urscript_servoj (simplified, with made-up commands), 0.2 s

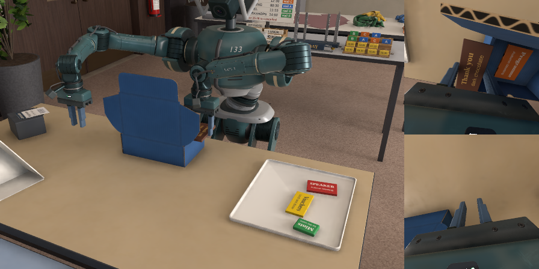R joints 110 56 -112 84 101 -87 23, 510 -367 133, 0 -1 -100, 4 -100 1, 26. L joints 110 21 -105 116 104 -75 92, 349 32 115, 1 -1 -100, 3 -100 1, 55. Torso joints 302. Base. Camera 1442 574 709, -80 -40 -45, -44 90 -1
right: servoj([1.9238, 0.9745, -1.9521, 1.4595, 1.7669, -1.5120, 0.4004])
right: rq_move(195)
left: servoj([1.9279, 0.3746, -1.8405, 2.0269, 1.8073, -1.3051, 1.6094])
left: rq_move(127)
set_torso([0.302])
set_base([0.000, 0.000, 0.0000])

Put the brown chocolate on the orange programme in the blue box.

right: servoj([1.9232, 0.9750, -1.9520, 1.4590, 1.7675, -1.5112, 0.3995])
left: servoj([1.9042, 0.1797, -1.8107, 1.8607, 1.8317, -1.3010, 1.6410])
left: rq_move(149)
set_base([0.000, 0.000, -0.0001])
